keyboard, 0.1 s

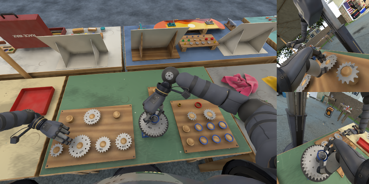R 77 565 237, 11 97 -23, -82 -5 -57, 24, tips 17 20 106, 16 74 108, 6 45 63, -10 43 56, -22 41 51. L -358 659 160, 54 82 -19, -75 57 33, 19, tips 15 -30 124, 24 -64 126, 7 -64 125, -10 -40 66, -21 -39 60. Base. Head -5 55. Camera 720, 0 82 57, 100 0 0

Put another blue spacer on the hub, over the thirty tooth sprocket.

R> f2 x15 L> x1
